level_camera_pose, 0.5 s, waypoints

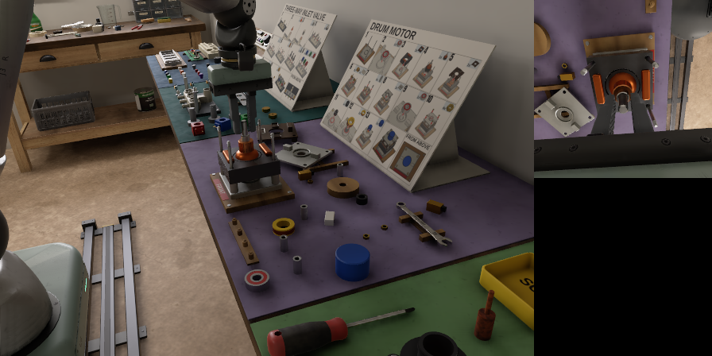R -65 302 810, -1 100 0, -95 -1 -30, 19. Camera 442, -3 46 89, 100 7 0
R484576452499600500405499470019

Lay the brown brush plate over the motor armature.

R487567469500600504403500476056
